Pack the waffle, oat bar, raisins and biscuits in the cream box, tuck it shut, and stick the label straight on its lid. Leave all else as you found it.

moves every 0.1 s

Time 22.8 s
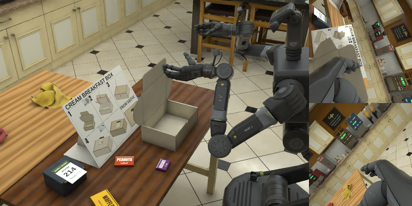C532 R560648662408511463464504593096t515488623i521606624m504606625r487607622l472604602e630697708 L521654584442489580580473554096t515512623i521394624m504394625r487393622l472396602e566720519

R501499499 L501499499
Rm500498500
Ri498500500m500481499r500489501l500498501
Ri496500500m500456485r500458494l502476507
Ri495500500m502444462r502436467l506446496
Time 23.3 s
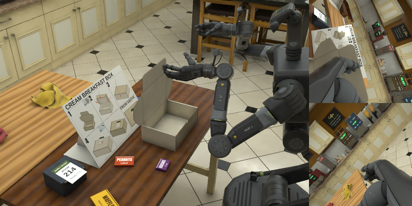C532 R560648662408511463464504593087t515488623i518605624m504574618r487579621l473590608e630697708 L521654584442489580580473554096t515512623i521394624m504394625r487393622l472396602e566720519

Rm502457456r503448447l507438468
Ri498500500m502481468r502475456l504461454
Rl502488462
Rm500499494
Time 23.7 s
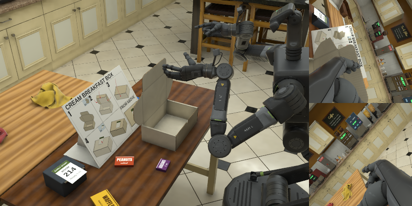C532 R560648662408511463464504593072t515488623i516605624m506544579r490539571l478539563e630697708 L521654583442489580580473554096t515512623i521394624m504394625r487393622l472396602e566720519

Rm500500495r500501495l501500494
Rr500500498l500500498 Lm500502500
Rr500500498 Li498500500m500519499r500511501l500502501
Rr500500498 Li496500500m500544485r500542494l502524507
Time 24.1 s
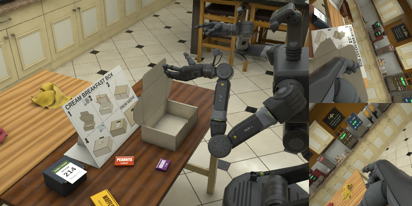C532 R559648662408511463464504593072t515488623i516605624m506544574r490539568l479539560e630697708 L521654584442489580580473554096t515512623i520394624m504405625r487400622l472397603e566720519

Rr500500498 Li495500500m502556462r502564467l506554496
Lm502542456r503552448l507562468
Rr500501499 Li498500500m502519468r502524454l504539454
Lr501504475l502512462
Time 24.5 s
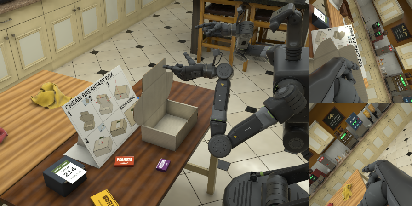C532 R560648662408511463464504593072t515488623i516605624m506544574r490540566l478539560e630697708 L521654584442489580580473554071t515512623i516396624m506456580r490460571l478462570e566720519

Lm500501493
Lm500500495r500500498
L498500495r500500498l500500498
L492502488501499499500
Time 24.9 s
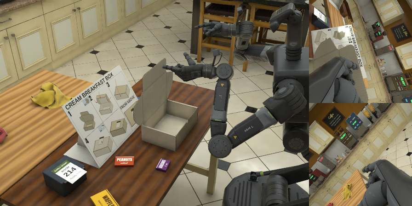C532 R560648662408511463464504593072t515488623i516605624m506544574r490540566l478539560e630697708 L521655583441489580580473554072t515512623i516395624m506456574r490460567l479461560e566720519

L484506477503497497500
L477510467507495493500e510508483
L474513460509493490500e511508482
L475515456510492489500e512508483
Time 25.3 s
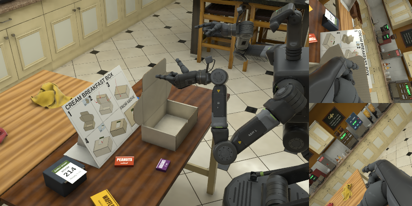C532 R559648662408511463464504593072t515488623i516605624m506544574r490540566l478539560e630697708 L511659570435488575572461557072t515512623i516395624m506456574r490460566l478461560e569723512

L479516454510491489500e512509484
L482518453510491489500e513509484
L487514459509492491500
L491510469506494493500
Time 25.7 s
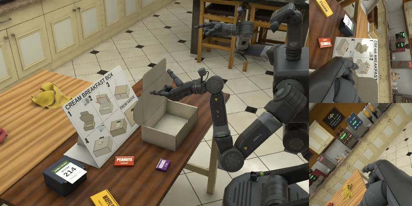C532 R559648662408511463464504593072t515488623i516605624m506544574r490540566l478539560e630697708 L504665553426488566560444558072t515512623i516395624m506456574r490460566l478461560e574726506

L495505481504497496500
hold
hold
hold
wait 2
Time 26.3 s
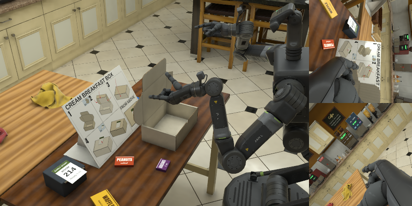C532 R559648662408511463464504593072t515488623i516605624m506544574r490540566l478539560e630697708 L503666549424489564558442557072t515512623i516395624m506456574r490460566l478461560e575727505

hold
L502498500
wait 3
B500501500
B503508498
B507521494
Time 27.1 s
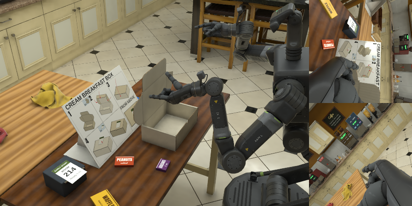C532 R560648662408511464464504593072t515488623i516605624m506544574r490540566l478539560e629697707 L503666549425489565558442557072t515512623i516395624m506456574r490460566l478461560e575727505

B512535490
B515548486
L497501494500500499500 B518555485
B520559483
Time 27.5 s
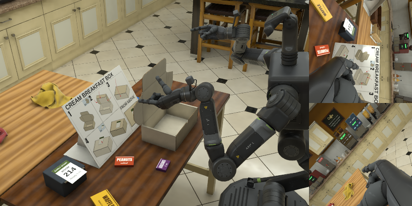C532 R551648649406511467467504594072t515488623i516605624m506544574r490540566l478539560e622697693 L491666539427489567559441555072t515512623i516395624m506456574r490460566l478461560e561727493

B520560483
B519555484
B516548487
B512536490
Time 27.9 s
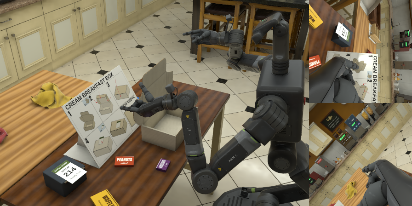C532 R540648634405511471471504596072t515488623i516605624m506544574r490540566l478539560e614697676 L475666527430489570562441552072t515512623i516395624m506456574r490460566l478461560e543726478

B507522493
B503509499
B500502513
B500500532
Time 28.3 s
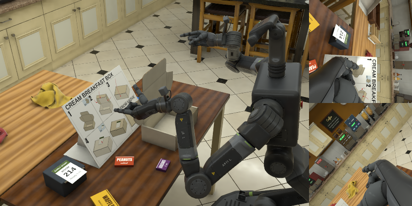C532 R537648631405511471472504596072t515488623i516605624m506544574r490540566l478539560e611698671 L472666523430489571562442553072t515512623i516395624m506456574r490460566l478461560e539726474

B500500550
B501501561
B501502562
B501502555
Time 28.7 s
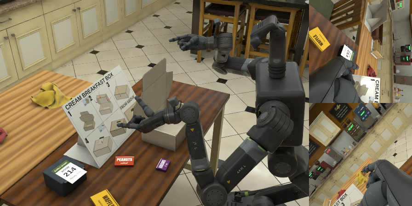C532 R523648614411511456457504590072t515488623i516605624m506544574r490540566l478539560e589697665 L476666497420489558553441562072t515512623i516395624m506456574r490460566l478461560e550726459

B500501541
B500500523
hold
hold
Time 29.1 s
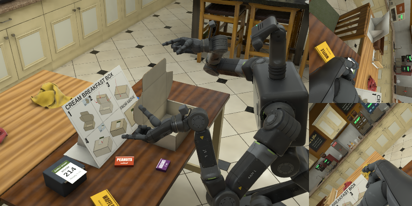C532 R518648605414511450450504586072t515488623i516605624m506544574r490540566l478539560e580697662 L480666485415489552548442566072t515512623i516395624m506456574r490460566l478461560e557726453

hold
hold
hold
R495499508502499498500
R488500519505498494500t500506502i500494502m500500499l501500499
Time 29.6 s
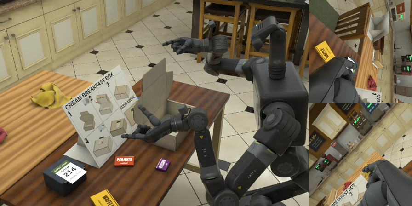C532 R517648606414512450450504586072t515488623i516605624m506544574r490540566l478539560e581697662 L479666485415489552548442566072t515512623i516395624m506456574r490460566l478461560e557726453

R478502532508497490500t500502501i500498501m501500500l501500500
R471505540511496487500t500506502i500494502
R467512544512495486500t500499500i500502500m500500501
R467518542513495486500
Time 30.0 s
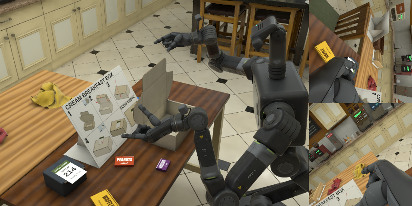C532 R506652620421532448446501584065t515492624i516600626m507544574r490541566l479539560e588695668 L479666486415489552548442566072t515512623i516395624m506456574r490460566l478461560e557726453

R467526537513495485500
R468531533513495485500
R470537528513495485500
R471541524513496486500e496498499
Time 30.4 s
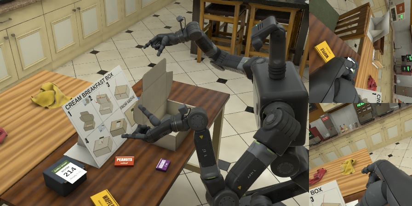C532 R494665634433556451440498580068t515490624i516602625m506544575r490541566l479539560e590693669 L479666486415489552548442566072t515512623i516395624m506456574r490460566l478461560e557726453

R473545519513496485500
R475547516513496485500
R476549513513495485500
R477550511512495486500
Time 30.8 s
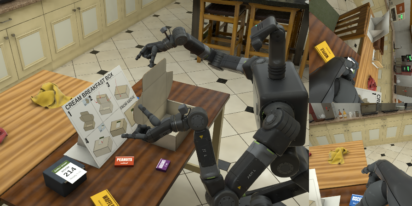C532 R484684641449575458434497575068t515490624i516602625m506544575r490541566l479539560e586694667 L479666486415489552548442566072t515512623i516395624m506456574r490460566l478461560e556726453

R478551509512495486500
R479552508512496487500
R481552506509497491500
R482554505505499495500e494513490
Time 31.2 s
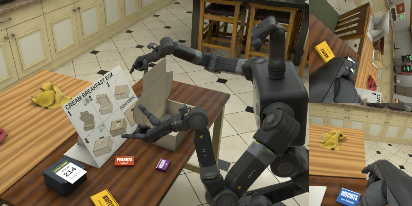C532 R476705645466588468429498570068t515490624i516602625m506544575r490541566l479539560e580697662 L479666486415489552548442566072t515512623i516395624m506456574r490460566l478461560e556726453

R483554504
R485552503
R489544500
R492532498
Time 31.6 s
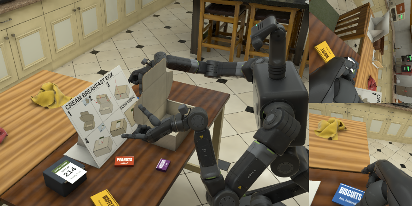C532 R470726646468589469429499570068t515490624i516602625m506544575r490541566l479539560e579703658 L479666486415489552548442566072t515512623i516395624m506456574r490460566l478461560e557726453

R496516498
hold
hold
hold
hold
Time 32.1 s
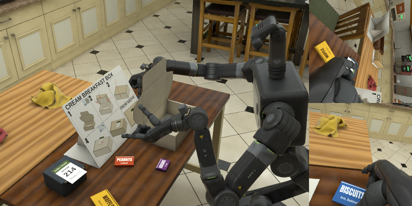C532 R469730645467589469429498571068t515490624i516602625m506544575r490541566l479539560e579705657 L479666486415489552548442566072t515512623i516395624m506456574r490460566l478461560e557726453

hold
hold
R501497499
hold
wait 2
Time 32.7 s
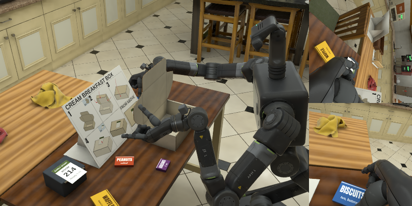C532 R469730645467589469429498571068t515490624i516602625m506544575r490541566l479539560e579705657 L479666486415489552548442566072t515512623i516395624m506456574r490460566l478461560e557726453

R500507496500498500500t500504501i499498501
R500516492500497500500t500510501i499492501
R499521491500497500500t500513500i500489500
R498517494t500510500i500489500
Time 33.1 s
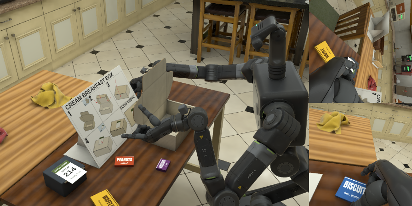C532 R468736643468589468427498568051t515501626i515592626m506544575r490541566l479539560e579707656 L479666486415489552548442566072t515512623i516395624m506456574r490460566l478461560e557726453

R498511497i500491500
R500507498t500503499i500489500
R501504499t500509500i500490500
Rt500511500i500492500
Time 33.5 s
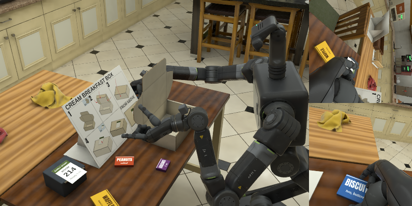C532 R468738642468589468427498568041t516506625i515580626m506544575r490541566l479539560e579709655 L480666486415489552548442566072t515512623i516395624m506456574r490460566l478461560e557726453

R500503500i500496500
Rt499500500i500499500
Rt499507499i501489498m500500498r500500499l500500499
R500501500t499520498i502478495m500500497r500500497l500500497
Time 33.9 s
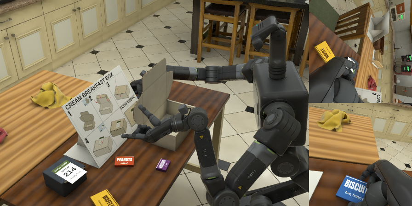C532 R467739642468589467427499568036t517509624i515575625m506544574r490541565l479539559e579709655 L479666485415489552548442566072t515512623i516395624m506456574r490460566l478461560e557726453

R501497499t500532494i503469491m500500497
R502490500t500531495i503475493m500500497r500500497
R506472501t500528496i503476494m500500497r500500497l501501498e501488508
R512455501500499501500t500523497i503480496m500500497l501501498e504482513
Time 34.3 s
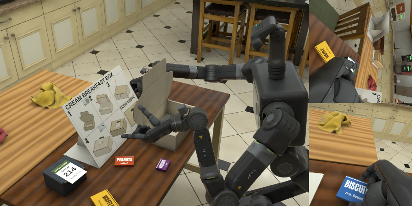C532 R468733643468589468427498568033t516510624i515574625m506544570r490540562l479540556e579707656 L479666486415489552548442566072t515512623i516395624m506456574r490460566l478461560e557726453

R520445501500498501500t501518498i502484497m500500497r500500497l501501498e508480517
R528446500500497500500t501514499i502487498m500500497r500500497l500500498e512481518
R533448500500497499500t501510499i501490498m500500497l500500498
R536451499500497499500t501508500i501493499m500500497r500501497l500500498
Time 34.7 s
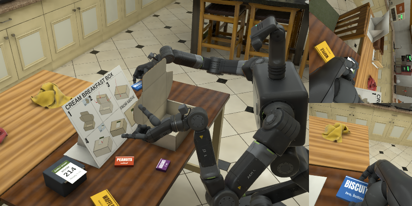C532 R479713643469589467425498566034t516510624i515574625m506544566r490540559l479540553e583700663 L479666486415489552548442566072t515512623i516395624m506456574r490460566l478461560e557726453

R538453498499497500500t501506500i501494499m500501498r500501499l500501498
R540454497499497500500r500502500l500501500
R541454495500497500500t501510500i501492499m500500501
R542455493500497499500t501514499i501488498m501500500r500501499
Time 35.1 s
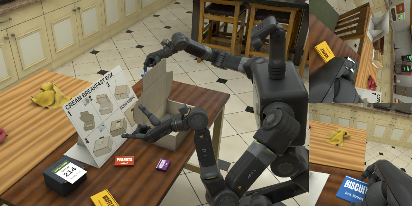C532 R494695642469589466423497563035t516509625i515575625m506544565r490542558l478541553e591693670 L480666486415489552548442566072t515512623i516395624m506456574r490460566l478461560e557726453

R542456491500497499500t501516499i501487498m500500499l500500499
R542457490i501486498
R542458487500497500500t500514499m500501498r499501499e512480508
R542458483499497500500t500512499i501487498r499501499l500501499e510480507
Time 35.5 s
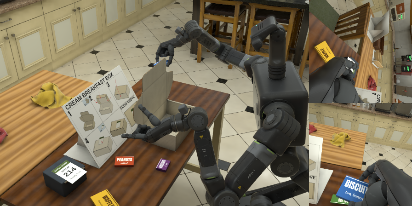C532 R510679638471589465421498561035t517510625i515575626m506545563r490543557l478541552e596686673 L479666486415489552548442566072t515512623i516395624m506456574r490460566l478461560e557726453

R541459479499497499500t500510499i501489498
R539462474500497499500t500508499i501491498
R536465467500497499500t500507500i501493499m500499501l501499500e493476500
R533470459500497500500t500507500i501494499m500499502r500499501l501499501e495469500
